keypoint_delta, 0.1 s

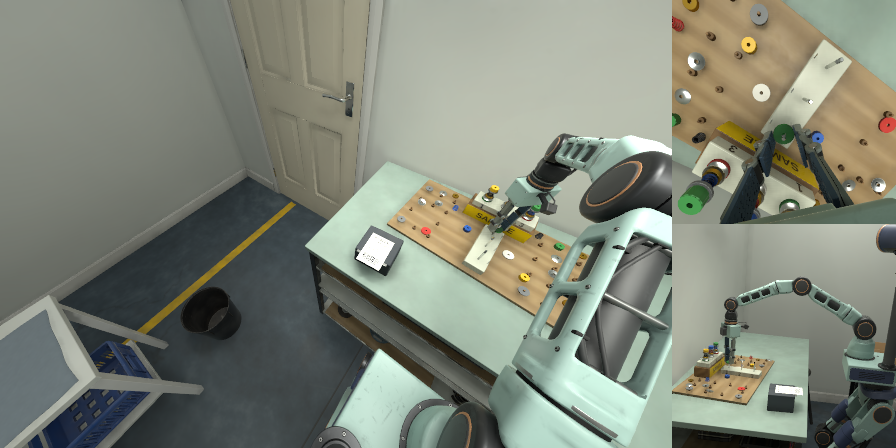R 547 586 461, -1 100 -1, -99 -1 -13, 34. Base. Camera 672, 0 78 62, 100 0 0

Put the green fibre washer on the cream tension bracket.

R500505500494500499506500501
